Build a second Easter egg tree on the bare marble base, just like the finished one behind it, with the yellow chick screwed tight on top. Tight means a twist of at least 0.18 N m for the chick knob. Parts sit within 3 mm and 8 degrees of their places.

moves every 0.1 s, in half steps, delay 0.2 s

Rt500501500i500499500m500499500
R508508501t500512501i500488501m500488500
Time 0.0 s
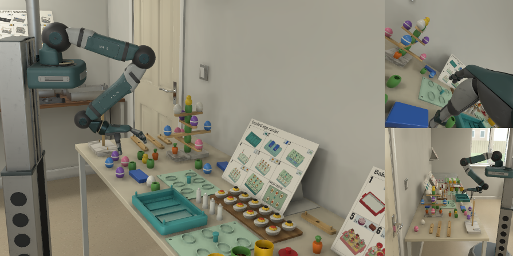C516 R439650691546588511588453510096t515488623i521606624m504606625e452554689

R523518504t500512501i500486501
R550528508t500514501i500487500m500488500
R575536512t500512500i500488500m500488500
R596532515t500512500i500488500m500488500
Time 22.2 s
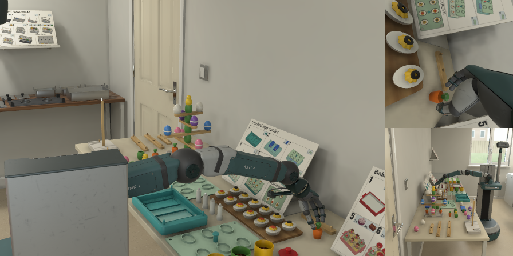C516 R609676576534591475559500580044t515517624i521576625m504576625e498609529

R504518497t500504500i500495500m500495500
Rt500504500i500495500m500495500
Ri500495500m500495500
Rt500504500i500495500m500495500
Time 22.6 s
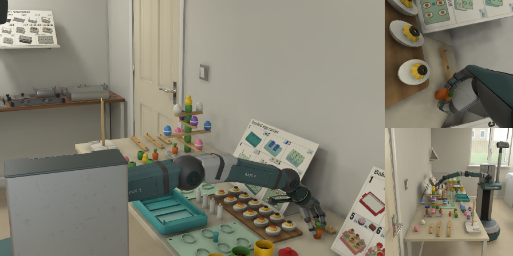C516 R610681575534591475560500580031t515523624i521569625m504569625e499614529

Rt500499500i500499500m500495500
Rt500502500i500498500m500499500
Rt500508498i500495498m500499499
Rt501513497i500492498m500498499
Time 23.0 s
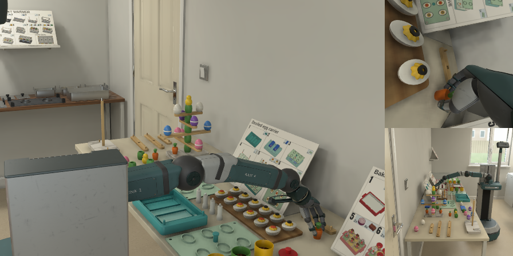C516 R610681575534591475560500580027t515523625i521566626m504565626e499614529

R500498500t501511498i500494499m500498499
R500482500i499493499m500497499
R496462501i499493498
R480444503500498500500t501510498i499492498m500496499
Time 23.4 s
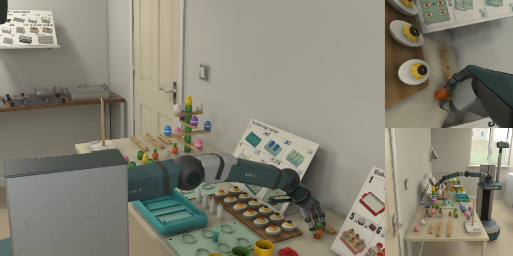C516 R610681575534591474560500580025t515526624i522566626m504565625e499614529

R459436511500496500500
R432444519500494500500t501511498i500492498
R411456526500492500500t501513497i500491497m500496498
R402470532500490500500
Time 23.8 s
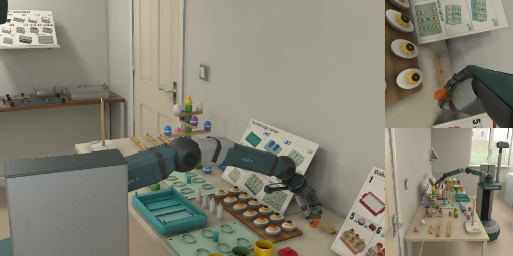C516 R604669577535591475558500581024t515525624i521566626m504565625e496601528

R401480538498488502500
R402490544498486502500
R400494546500486502500
R400496546500486502500
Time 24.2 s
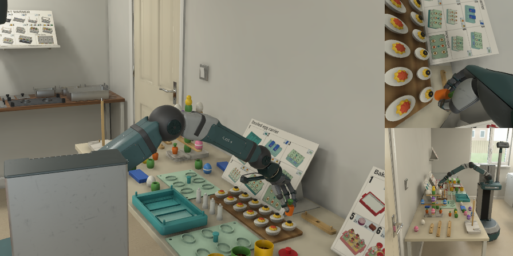C516 R584663584537590478551500586024t515526624i521565625m504564625e484579529

R400496546500486502500
R400496546500484502500
R400494544500484502500
R400494544500484502500
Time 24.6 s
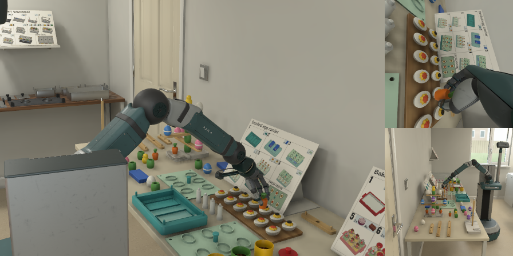C516 R563663593539590482542500591024t515526624i521565625m504564625e474568531

R400494544500484502500
R398496545498482502500
R398498545498482500500
R398498545500482500500
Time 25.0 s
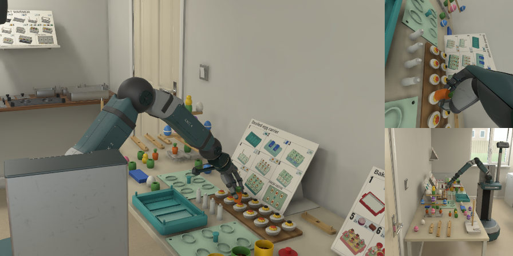C516 R542661602540591487531500595024t515526624i521565625m504564625e464561532

R398500545500482502500
R398500545500482502500
R398500545500480500500
R402500544500480500500
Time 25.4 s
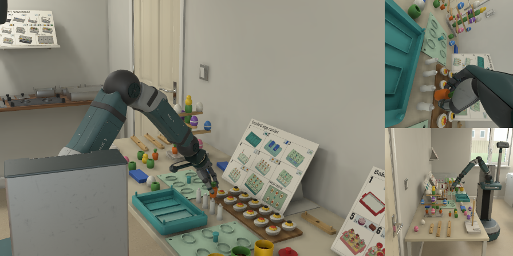C516 R520661612542591493517500599024t515526624i521565625m504564625e454557533

R407502541500482502500
R426502532500486502500
R449500522500490500500
R472500513
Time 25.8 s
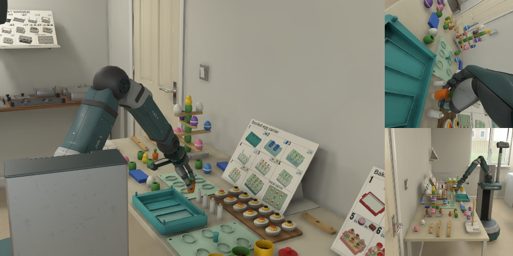C516 R501661620542591498503500600024t515526624i521565625m504564625e447554535

hold
hold
R500500500500500500500
R500500500
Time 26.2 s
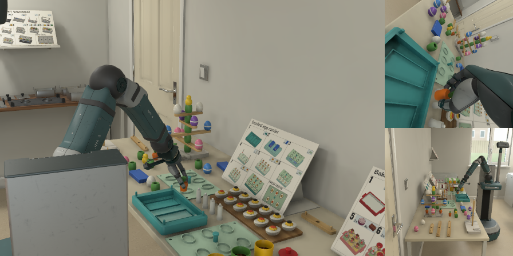C516 R496661622542591500500500600024t515526624i521565625m504564625e444554536

B503500501
B509500501
B516500501
B522500500
B528500500
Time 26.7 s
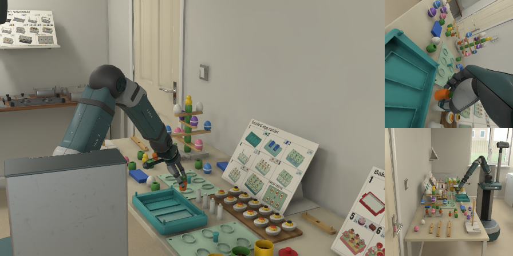C516 R494661624542591500500500600024t515526624i521565625m504564625e444554537

B535500501
B541500501
B546500502
B550500502
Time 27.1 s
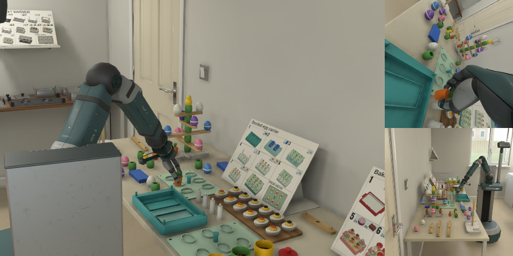C516 R489661637542591500500500600024t515526624i521565625m504564625e439554548

B555500502
B560500502
B564500502
B567500502
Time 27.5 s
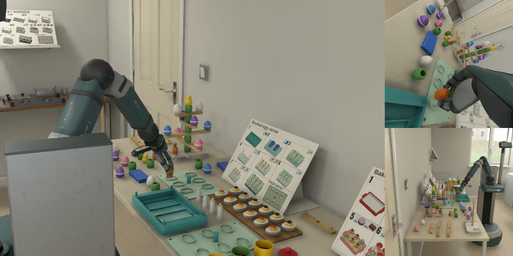C516 R480661657542591501499500600024t515526624i521565625m504564625e431554568

B569500502
B571500503
B573500503
B574500503
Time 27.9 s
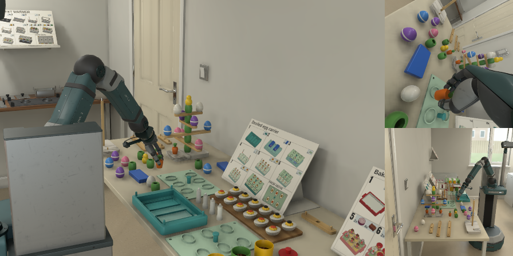C516 R467661684542591501499500600024t515526624i521565625m504564625e419554594

B575500503
B574500503
B573500502
B572500502
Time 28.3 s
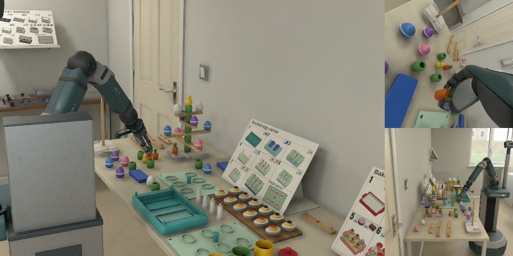C516 R453661714542591501498500600024t515526624i521565625m504564625e406554623

B570500502
B567500503
B564500502
B560500502
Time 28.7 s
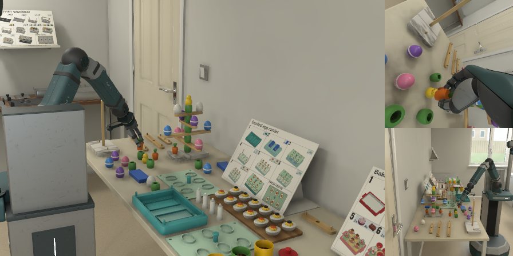C516 R440662742542591501497500600024t515526624i521565625m504564625e393554651

B556500502
B551500502
B547500502
Rt502514496m501497499 B541500501
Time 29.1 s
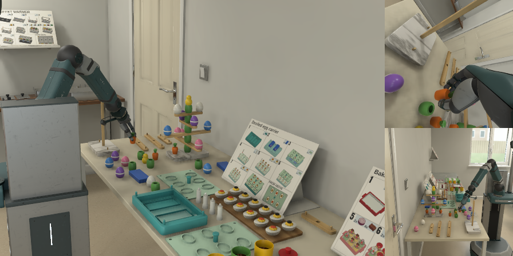C516 R429662766542591501497500600024t515526624i521565625m504564625e382554675

B535500501
B529500501
B523500501
B517500501
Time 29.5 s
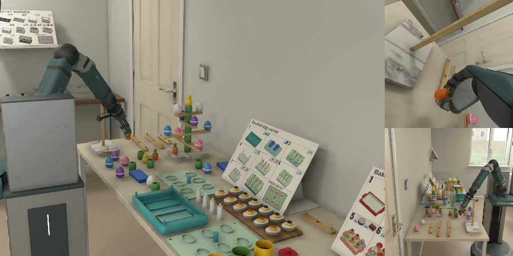C516 R421662781542591502496500600024t516526624i522566625m504565625e374554691

B510500500
hold
hold
R497500496 B500500500
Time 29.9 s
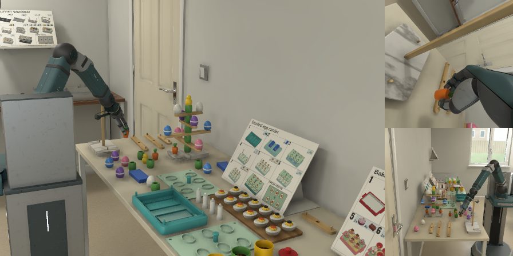C516 R418662787542591502496500600024t516526624i522566625m504565625e370554699

R486500490500498500500
R470500478
R449500461500494500500
R429502448500490500500
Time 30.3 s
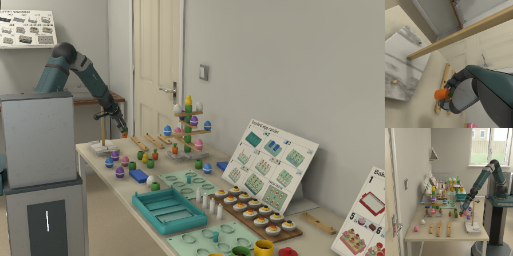C516 R416662786542591502495500600024t516526624i522566625m504565625e370553698

R413502449500488500500
R406502456500486500500
R402502479498482500500
R402504505498480500500
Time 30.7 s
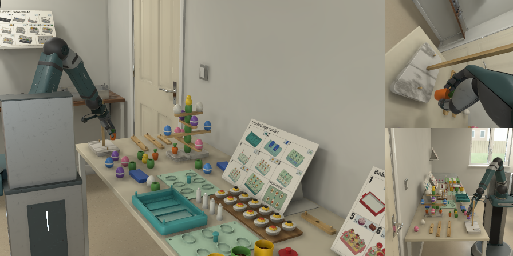C516 R401662776542590506488499599024t516526624i522566625m504565625e364548691

R413504538498480502500
R428504568500482502500
R450508591500486500500
R472514602500490500500
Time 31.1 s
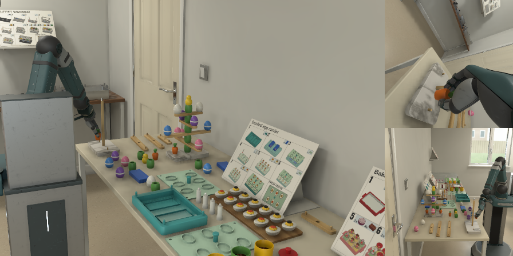C516 R382662779541590511474500596024t516526624i522566625m504565625e358546689

R492524601
R504530590
R509530569
R507522545
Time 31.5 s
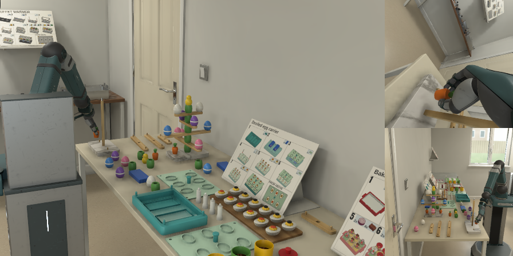C516 R378666799540591513468500595024t516526624i522566625m504565625e358554703

R503512522
hold
hold
hold
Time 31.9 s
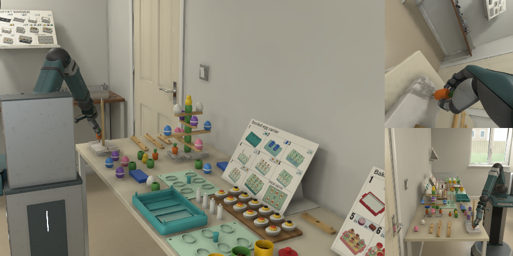C516 R379670807540591513468500595024t516526624i522566625m504565625e359560711

R500504502
R501508504
R500514502
R500518500
R500518500
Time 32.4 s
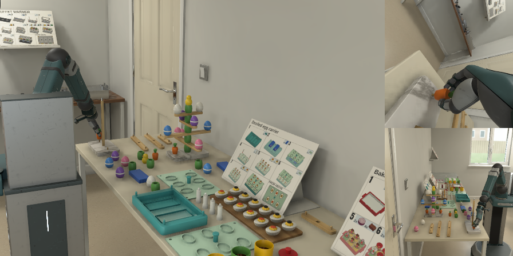C516 R379671808540591514468500595024t516526624i522566625m504565625e359561712

R500516500
R500510500
hold
hold
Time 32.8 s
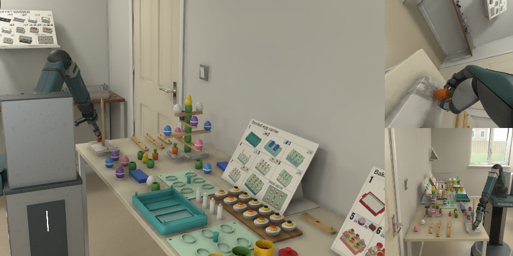C516 R379675808540591514468500595024t516526624i522566625m504565625e359563714

Rt501510498i499492498m500497499
R500498500t500503500i500497500m500499500
Rt500499500i500501500m500501500
Rt500497500i500503500m500503500
Rt500496500i500505500m500505500
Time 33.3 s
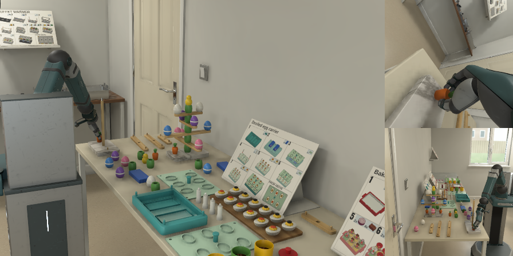C516 R379675808540591514468500595025t516525624i521566626m504565625e360563714

R498498500t500492500i500510500m500510500
R496482499t500495500i500507500m500508500
R493466495500498500500
R488450488m500502500
